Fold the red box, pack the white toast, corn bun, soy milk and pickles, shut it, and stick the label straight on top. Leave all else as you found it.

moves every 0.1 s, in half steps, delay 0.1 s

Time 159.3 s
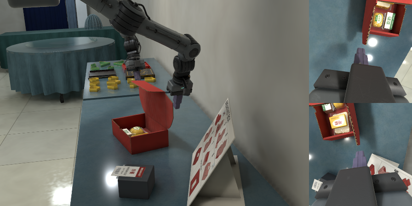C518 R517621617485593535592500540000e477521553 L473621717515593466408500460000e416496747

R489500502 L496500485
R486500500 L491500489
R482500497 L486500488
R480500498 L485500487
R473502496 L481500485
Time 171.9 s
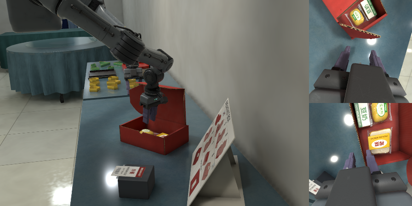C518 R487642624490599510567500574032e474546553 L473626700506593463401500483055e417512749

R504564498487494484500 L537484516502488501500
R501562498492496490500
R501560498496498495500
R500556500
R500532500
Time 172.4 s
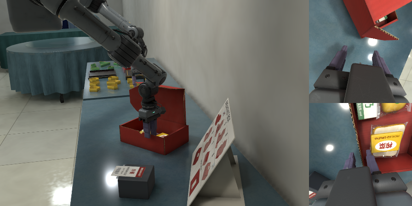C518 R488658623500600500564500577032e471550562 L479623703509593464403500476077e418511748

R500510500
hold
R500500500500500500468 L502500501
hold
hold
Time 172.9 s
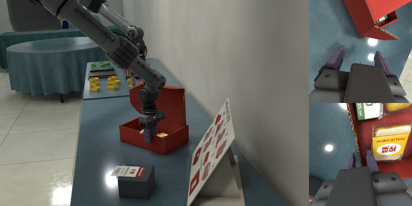C518 R488663623500600500564500577032e469552564 L479623703509593464403500476082e418511748

hold
hold
hold
hold
hold
R485500494500508500500
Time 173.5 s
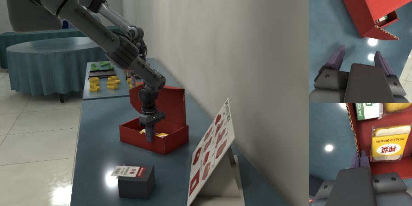C518 R488663623500600500564500577007e469552564 L479623703509593464403500476082e418511748

R466500489500516500500
R453500484500522500500
R444500483500528500500
R436500483500532500500
R434500483500534500500
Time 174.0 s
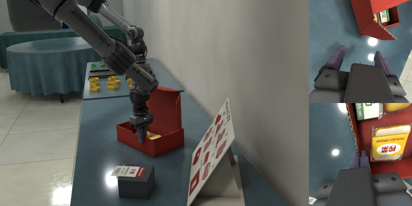C518 R477663620500600500578500563007e466555556 L479623703509593464403500476082e418511748

R435500485499534502500
R436500487499534502500
R439500490500532500500e475516476
R445500491500528500500
R456500494500524500500
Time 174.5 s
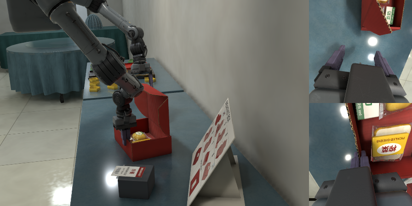C518 R458663616500600500594500533007e457562546 L479623703509593464403500476082e418511748

R466500496500518500525
R481500496500510500500
hold
R500500500
hold
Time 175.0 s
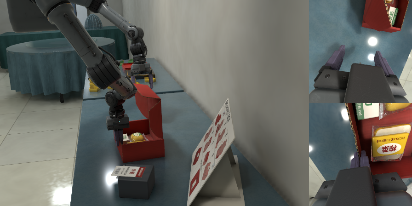C518 R453663616501600500597499524012e454563544 L479623703509593464403500476082e418511748

hold
hold
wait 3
R500494500
R500462500
R502428497500500500540
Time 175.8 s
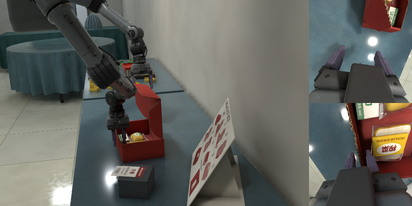C518 R453661616500600500597500524032e455563544 L479623703509593464403500476082e418511748

R512422479503500502540
R522432457506502502540
R535446432509500504540
R543456420512500504540
R547460414514500505538
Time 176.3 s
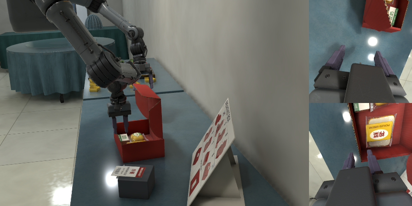C518 R459643605499600506597500524051e457555525 L479623703509593464403500476082e418511748

R547460414514500505500
R555460421515500503500
R564462435517500504500
R581466464517500504500 L500500500
R598470492517500504500
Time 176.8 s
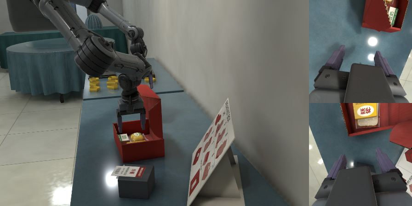C518 R475632584495598520597500524082e455541503 L479623703509593464403500476082e418511748

R604472511514500505500e535482517
R603474516514500505500e541486528 L501500496
R604476518515500503500 L509500470e516500491
R595478517513500502500 L515500447e529502483
R559486509 L510500461
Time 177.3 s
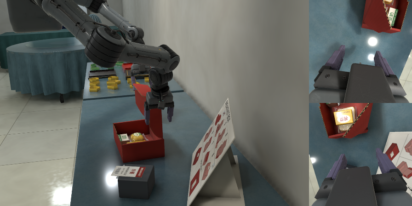C518 R503624588491593534597500524082e465537511 L481623698509593464403500476082e422511746

R518496503502500501500 L502500487
hold
hold
hold
R500500500
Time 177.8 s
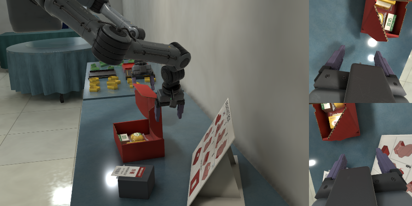C518 R508623588491593536597500524082e466537512 L481623695509593464403500476082e422512746

R495502511 L500500490
R488502528 L500502471
R483502532 L498502464500498500500
R481502524 L493502471
R480500518500498500500 L491502477500500500500
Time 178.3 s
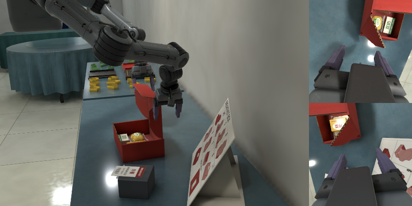C518 R505624593491593536597500524082e467539514 L481623689509593464403500475082e424513744

R481500516500496500500 L491500477498504499500
R483500517500492500500 L494500474500508500500
R481500524500486500500 L494500469500514500500
R483500527500482500500 L498500467500520500500
R484500530500478500500 L499500466500524500500
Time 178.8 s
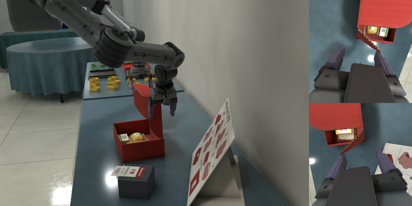C518 R500624599488593535595500532082e468540518 L479624682506593463401500483082e427514742

R486500531500474500500 L503500463500526500500
R487500533500472500500 L504500466500526500500
R487500530500476500500 L506500470500522500500
R489500526500482500500 L505500472500518500500e529494476
R491500520500488500495 L503500475500512500495
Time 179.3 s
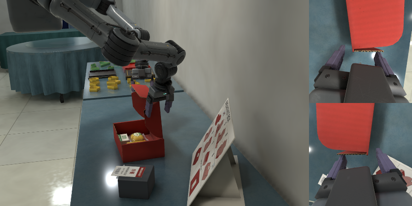C518 R496624607480593531585500553082e473541527 L480624673497593463400500507082e435514735

R492500519 L500500478
R494500513 L499500484
hold
hold
hold
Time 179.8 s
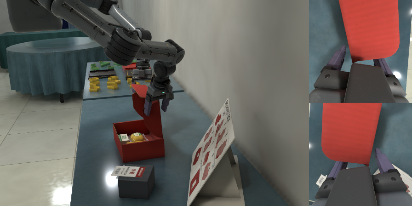C518 R495624611479593531583500556077e473541529 L480624669496593463401500510077e437514733

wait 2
R489504498502500489500 L491504496501500491500
R479508495506500480500 L480508494504500481500
R467512492507500476500 L468514490507500473500
R467514492509500470500 L468514490507500468500
R468516493508500467500 L468516490508498467500
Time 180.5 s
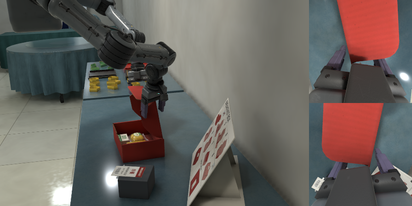C518 R490625610494594535581485556077e465543518 L475626668511594467402516511077e430516739

R467520492508500467500 L467518492508498467500
R468520493511502466500 L468520490508500467500e463526515
R467522492510500468500 L470524491508500467500e466530511
R470526491508500467500 L470526491508500467500
R473528493508500467500 L471528492508500467500e458552500
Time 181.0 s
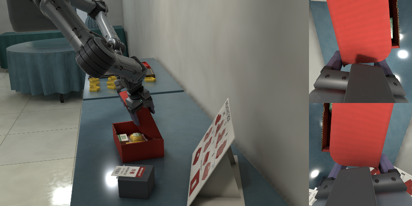C518 R482630608520589541573458554078e454545506 L468630666538589473410542513077e421522743

R473530493508500467500 L474530492507500468500e451564493
R476532493511500466500 L476532493508500467500e453570484
R478534492509500465500 L477534494508502467500e456576472
R481532492507500468500 L479532495507500468500e459572467
R488520496505500479500 L488520499505500479500e475546476
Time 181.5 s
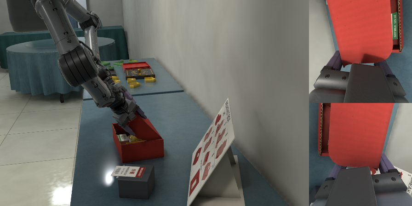C518 R475639606548573549554432549078e440553504 L461639664565573480429568517077e407542738

hold
hold
hold
hold
R504498498489490498500 L501498503511510502500e495496507
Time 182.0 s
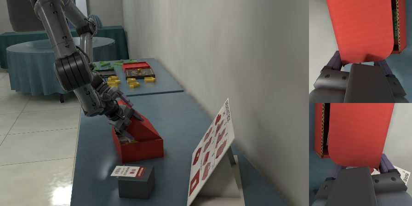C518 R474640606553569550550428548077e438554504 L460640664570569481433572518077e406544737

R506496495481482496500 L504492512519518504500e490484518
R505498496485488497500 L512472540514512505500e483460535
L511452561504500508500
R498502503500498500500 L493440546499488516500
R497502501 L472438512497482525500
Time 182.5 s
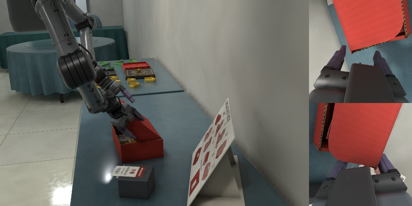C518 R476640605551572547544431558078e441552504 L461633673564575484431566529077e401533747

L465440491497478529500
L467444484498478530500
L475458480499482526500e527484499
L484470477499484523500e551494486
L490478472499484523500e576502470
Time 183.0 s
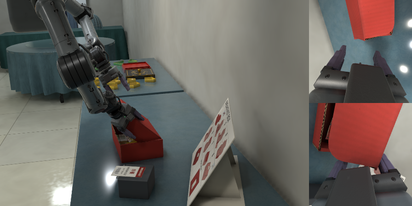C518 R475640605550572548543431558078e441552504 L453618670546588492413547513077e405526749

L497484466499482523500e595512451
L503490461500482524500e600524436
L508498450501480527500e609522420
L513504439500478529500e612510405
L519506430501476530500e611492402
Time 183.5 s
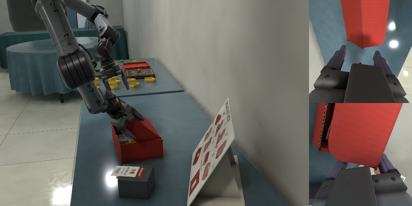C518 R475640605550572548543431558078e441552504 L453615661528596497404528499077e425530736

L520508429500478532500e599476403
L520506429498478530500e584468407
L517506429500478529500e569470411
L511504449500486522500e542480439
L505500479499494509500e516490477
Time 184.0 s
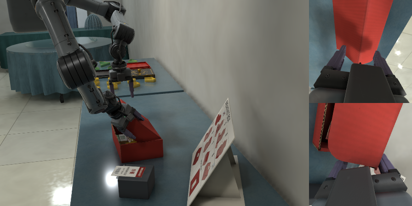C518 R475640605550572548543431558078e441552504 L459617640499600500403499477077e452523708

hold
hold
L498536499496502509496e504498491
L496568499496502517500e503510482
L497558501496500512500
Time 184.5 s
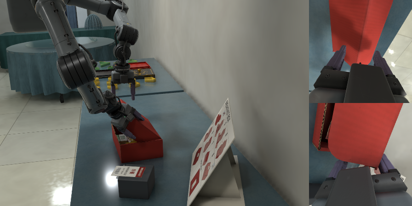C518 R475640605550572548543431558077e441552504 L459622639492600498403492476077e452524705

L496536499498500503500
L494524498501500491500
R499498494 L489522498504500483487
R506488467 L491522499506500477500
R513476439500502500500 L494522498507500473500
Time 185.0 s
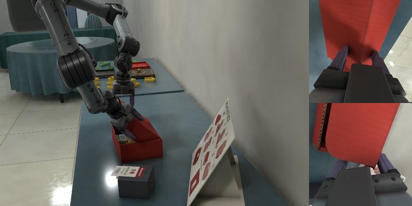C518 R475639604550572548543431558077e441550501 L457631639497600499403497476060e451528704

R509470424502512497500 L497520498508500471500
R496470429503524495500 L498518499508500471489
R484476435505530493500 L497518501509500470500e500516478
R479482439506534492460 L497518501509500470500e499520473
R472490442506536492460 L500518500507500468500e497524473
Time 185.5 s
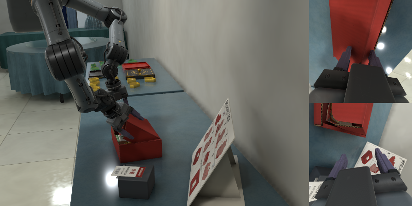C518 R474632584561569539551428548077e433544492 L456636639525597506406526477049e450533699

R470498445506536492460 L502516501507500468500
R466508447506534492500 L499516502507500476500
R463514448506534492500e459534518 L497518501505500482500
R459518450506536492461e451536522 L496522499504500483500
R459520450504536491500e431536523 L496522499504500483500
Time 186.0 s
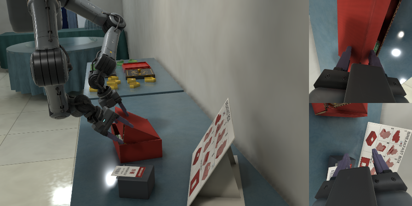C518 R465633569575563521558422526047e421551494 L456641638547587511415549479049e448540692

R456520450504536491500e416534523 L493522500505500486500
R456520450506536492500e412528522 L493520500503500492509
R458520449506536492500e411522524 L491514499499500504500
R458522449506534492500e413516527 L491506499495500514500
R456522450506534492500e415512531 L491502499495500518500
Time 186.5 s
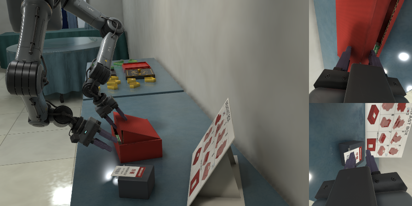C518 R453639555583556497556417502030e398557500 L454646638552584513418553480055e447542690

R457518453505532493500e422508531 L494502498495500521500
R472510471502520497500e452504520 L494504498495500521500e501490523
L494504498495500521500e493500532
L494504498495500521500
L494506498494500523500
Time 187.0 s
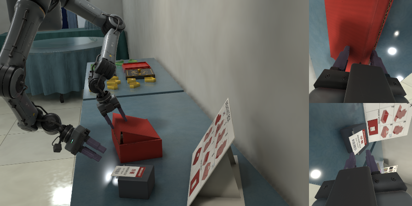C518 R446642547583553483552415489030e388558504 L452646638535593509410536478059e447540695

L494510498492500529500
L492512497492500533500
L494516498492500533500
L494518498491500530500
L496518499493500527500
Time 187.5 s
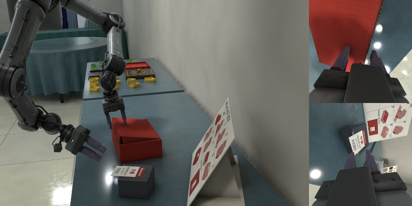C518 R446642548583553483552415490030e388558505 L451649637508600502403509476058e447538699

L498516499494500523500
L498514499495500514500
L500512500497500508500
L500510500
L500508500
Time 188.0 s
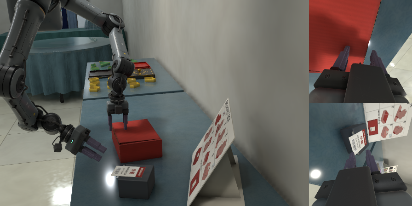C518 R446642548583553483552415490030e388558505 L450653637493600498403493476058e446540698

L500508500
L500508500
hold
hold
hold
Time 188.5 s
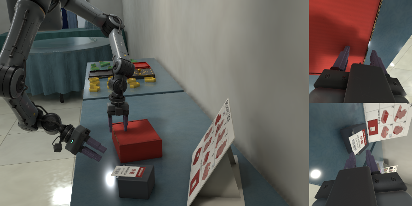C518 R446642548583553483552415490030e388558505 L450654637493600498403493476058e446540698

hold
R506532499e486508517 L500492500
R511560498500498500500e472516534 L500478500500500500489
R514566497e471516538 L503452507e514470515
R518556495e487516533 L509432516
R528534495e506512516 L526438540501500498500
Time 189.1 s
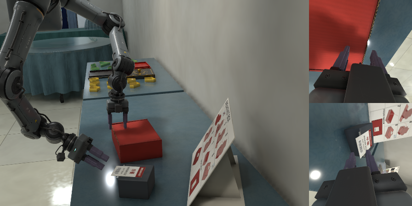C518 R449653547583553484552415490030e383562512 L450646638494600498403493476058e448534702

R535512495 L539458566502500497500
R539502493 L548468579502500494500
R536500493500498500470 L550472583502500494500
R522500496 L550474586502500494500
L548478579
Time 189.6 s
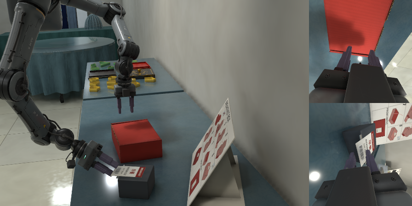C518 R457657545584553485552415490030e387563512 L461636655498600499403498476047e447525715

L528486548501500498500
L509496516
hold
hold
hold
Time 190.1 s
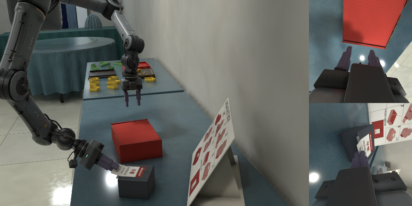C518 R458655545585551485550414490003e387563512 L468633666500600500403500476047e445520722

hold
R488500499
R480486501
R472462502
R479432502
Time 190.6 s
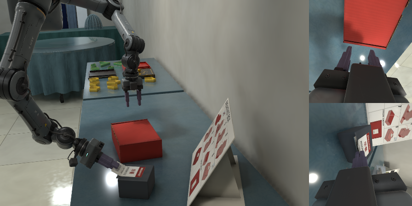C518 R456652546584552485551415491000e385560508 L468633666500600500403500476047e445521722

R495418504e476464464
R498418511e463464477
R497430532500496500500e462476495
R505444557500492500500e476498510
R511466583500490500500
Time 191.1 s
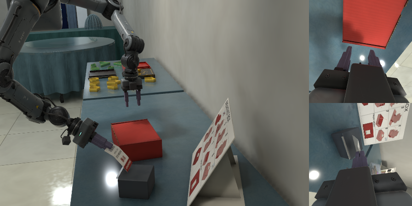C518 R454632551583553486553416492000e378553504 L467633665500600500403500476047e445521721

R517488599499488497500
R517500606499486497500
R515502605500484500500 L500500500
R516502603500484500500
R516502603500486500500
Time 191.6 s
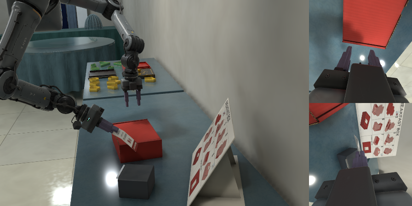C518 R459629578585553497553415499000e378564519 L467633666500600500403500476047e445521722

R515502605502486501500
R516502603502486501500e521530558
R516502601500486500500
R516500603500486500500
R515502605500486500500
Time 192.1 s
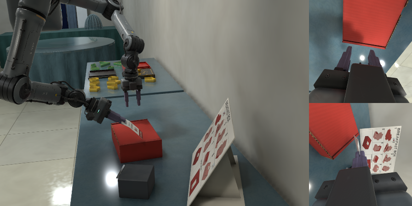C518 R463630607585553508553415505000e383572537 L467633665500600500403500476047e445521721

R515502605500484500500
R514500602502484501500
R513500594502486501500
R508502559
hold
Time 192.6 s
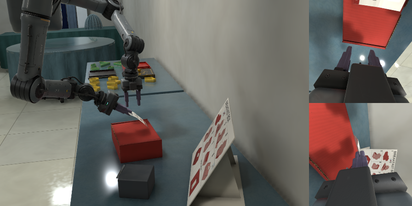C518 R467630632583553519551415512000e387575551 L467633666500600500403500476047e445521721

hold
R499500497
R500504500
R493528500500498500500
R485550497 L503502492
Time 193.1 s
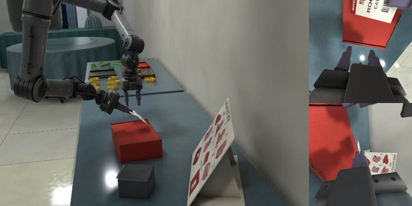C518 R467631635583553520552415512000e388576553 L467633666500600500403500476047e445521722

R477550494 L511508456e522508462
R476542493 L518514418e537518428
R477540491 L523516397e536526413
R480540494 L522518401e530526411
R482542497 L520530419
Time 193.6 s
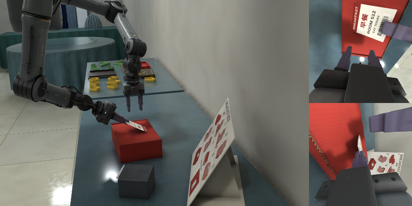C518 R461644633583553520551415512000e387575556 L471636647499600500403499476047e452526703

R488542496 L516544438
R492524497 L507556466
L502562489
L500550500
L500534500
